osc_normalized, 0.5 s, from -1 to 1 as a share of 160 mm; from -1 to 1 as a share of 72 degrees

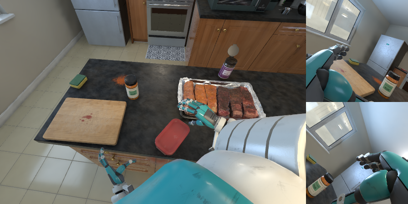R 180 -262 271, 74 17 -65, 63 18 76, 63, tips 10 -8 81, 14 69 82, 3 70 83, -8 70 80, -19 69 68. L 241 -40 178, 60 -80 -3, -78 -58 -25, 63, tips 10 25 69, 14 -87 70, 3 -88 71, -8 -88 68, -20 -83 54. Head -38 53. Camera 72 -47 625, 47 -37 -80, -62 -79 0

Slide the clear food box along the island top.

[-0.139, 0.121, -0.080, 0.010, 0.041, 0.072, -1.00, 0.000, 0.000, 0.000, 0.000, 0.000, 0.000, 0.000, 0.000, 0.000, 0.000, 0.000, 0.000, 0.000, 0.000, 0.000, -0.003, 0.000, 0.001, 0.000, 0.000, 0.000, -1.00, 0.000, 0.000, 0.000, 0.000, 0.000, 0.000, 0.000, 0.000, 0.000, 0.000, 0.000, 0.000, 0.000, 0.000, 0.000, 0.000, 0.000]
